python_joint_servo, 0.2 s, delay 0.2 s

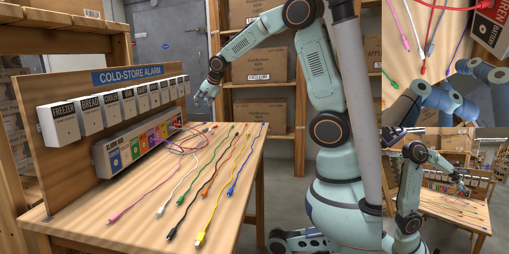R joints 20 -4 109 -14 29 29, 486 -213 152, 46 -35 -82, 65 -50 58, 33, tips 0 28 103, 19 12 147, -19 11 146. Torso joints 81. Base. Camera 103 909 371, 37 -89 -26, -93 -36 -8
arm.servo_j([0.354, -0.062, 1.910, -0.238, 0.503, 0.508])
arm.gripper.move(0.033)
arm.move_thumb(0.000, 0.028, 0.103)
arm.move_index(0.019, 0.012, 0.147)
arm.move_middle(-0.019, 0.011, 0.146)
torso.move(0.081)
base.move(0.000, 0.000, 0.000)

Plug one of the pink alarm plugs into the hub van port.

arm.servo_j([0.318, -0.061, 1.982, -0.555, 0.571, 1.055])
arm.move_thumb(0.000, 0.029, 0.102)
arm.move_index(0.019, 0.011, 0.146)
